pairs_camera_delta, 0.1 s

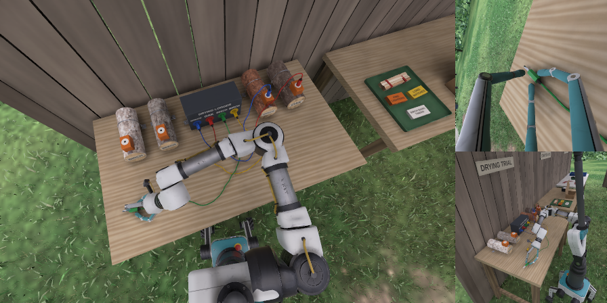R -392 243 786, -76 33 56, 64 20 74, 32, tips 0 -22 199, 19 12 199, -19 12 200. Base. Camera 848, 0 -36 -93

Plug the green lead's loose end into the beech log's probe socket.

position x=-4 y=+4 z=+9 rotation rx=+0.0 ry=+0.1 rz=+0.3 thumb thumb_x=+0 thumb_y=+0 thumb_z=+0 index index_x=+0 index_y=+0 index_z=+0 middle middle_x=+0 middle_y=+1 middle_z=+0 | base forward=+0 left=+0 turn_left=+0.0
